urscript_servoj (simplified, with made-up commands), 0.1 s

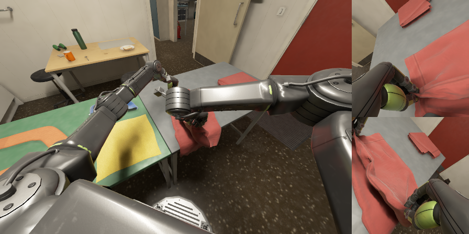R joints 103 -1 -100 102 -110 99 -55, 424 64 933, 0 0 -100, 91 -41 0, 0, tips 16 44 122, 21 57 125, 4 55 124, -13 52 122, -28 54 109. L joints 70 26 -50 44 71 -63 -26, 693 240 864, 1 0 -100, -83 55 -1, 0, tips 15 -39 125, 25 -50 126, 3 -50 125, -13 -47 122, -28 -48 109. Torso joints 362. Base. Head 18 48. Camera 99 26 1329, 64 21 -74, 31 -95 0
right: servoj([1.7937, -0.0120, -1.7407, 1.7745, -1.9168, 1.7339, -0.9549])
right: rq_move(255)
right: set_thumb([0.016, 0.044, 0.122])
right: set_index([0.021, 0.057, 0.125])
right: set_middle([0.004, 0.055, 0.124])
right: set_ring([-0.013, 0.052, 0.122])
right: set_little([-0.028, 0.054, 0.109])
left: servoj([1.2284, 0.4493, -0.8704, 0.7740, 1.2372, -1.1036, -0.4603])
left: rq_move(255)
left: set_thumb([0.015, -0.039, 0.125])
left: set_index([0.025, -0.050, 0.126])
left: set_middle([0.003, -0.050, 0.125])
left: set_ring([-0.013, -0.047, 0.122])
left: set_little([-0.028, -0.048, 0.109])
set_torso([0.362])
set_base([0.000, 0.000, 0.0000])
set_head([0.3141, 0.8362])

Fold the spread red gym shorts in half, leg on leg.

right: servoj([1.7412, -0.0378, -1.7418, 1.7783, -1.9627, 1.7488, -0.9380])
right: set_thumb([0.018, 0.060, 0.115])
right: set_index([0.020, 0.046, 0.121])
right: set_middle([0.004, 0.051, 0.122])
left: servoj([1.2207, 0.4561, -0.8677, 0.7779, 1.2395, -1.1013, -0.4658])
left: rq_move(254)
left: set_thumb([0.018, -0.065, 0.114])
left: set_index([0.020, -0.037, 0.120])
left: set_middle([0.005, -0.044, 0.122])
set_base([0.000, 0.000, 0.0002])
